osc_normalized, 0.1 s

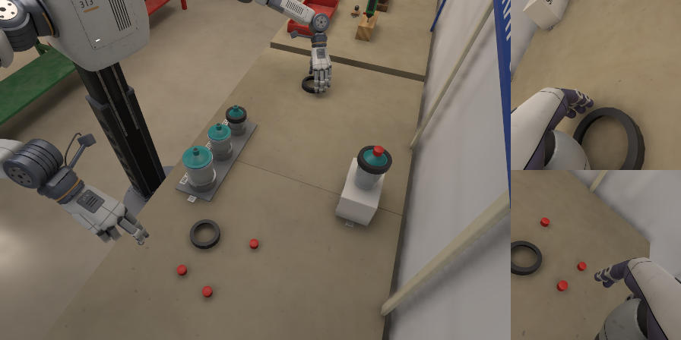R 580 -351 1093, 0 0 -100, 96 29 0, 96, tips 15 -10 124, 24 104 125, 6 105 126, -9 40 66, -21 39 59. L 490 603 923, 0 0 -100, -73 68 0, 96, tips 15 19 119, 21 -112 121, 4 -112 122, -12 -112 118, -29 -110 99. Base. Camera 1038 -412 1731, -41 47 -78, 76 65 -1

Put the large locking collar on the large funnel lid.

[0.000, 0.000, 0.000, 0.000, 0.000, 0.000, -1.00, 0.000, 0.000, 0.000, 0.000, 0.000, 0.000, 0.000, 0.000, 0.000, 0.000, 0.000, 0.000, 0.000, 0.000, 0.000, 0.001, -0.001, -0.009, 0.000, 0.000, 0.000, -1.00, 0.000, 0.000, 0.000, 0.000, -0.010, -0.002, 0.000, 0.000, 0.000, 0.000, 0.000, 0.000, 0.000, 0.000, 0.000, 0.000, 0.000, 0.000]
